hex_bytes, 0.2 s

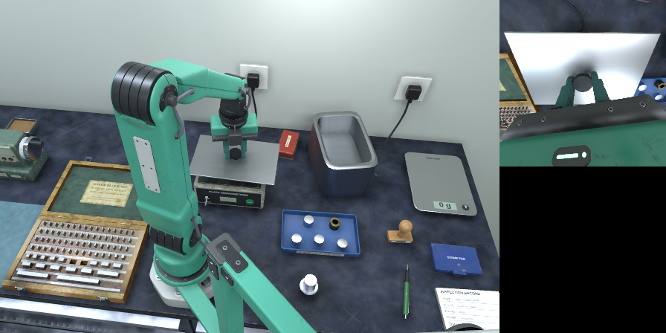R -36 757 686, 0 100 0, 100 0 9, 30. Camera 1805, 0 76 65, 100 0 0

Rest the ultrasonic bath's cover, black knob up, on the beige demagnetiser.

7F57ED8ED8027FC7F0FFF
